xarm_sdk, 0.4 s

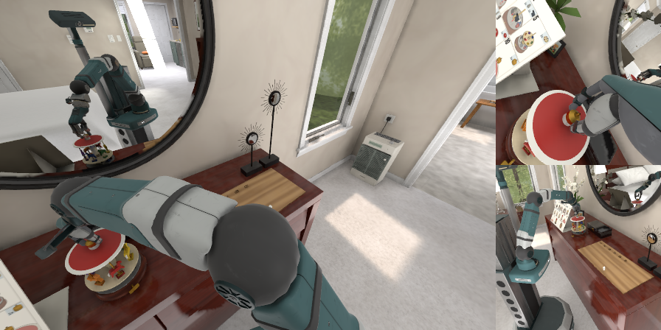R 295 604 212, 0 0 -100, 39 92 0, 6, tips 4 32 124, 24 61 126, 6 45 69. Base. Camera 27 174 675, 80 0 -60, 0 -100 0
arm.set_servo_cartesian([294.7, 603.9, 211.8, 179.9, -0.1, 157.2])
arm.set_gripper_position(55)
arm.move_thumb(4.2, 31.7, 124.5)
arm.move_index(24.4, 61.2, 125.8)
arm.move_middle(6.3, 44.5, 69.3)
base.move(0.0, 0.0, 0.0)

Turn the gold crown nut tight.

arm.set_servo_cartesian([295.0, 603.5, 211.8, 179.9, 0.0, 157.1])
arm.set_gripper_position(0)
arm.move_thumb(17.8, 36.8, 122.4)
arm.move_index(16.6, 56.7, 123.7)
arm.move_middle(6.3, 44.5, 68.5)
base.move(0.3, 0.1, 0.0)
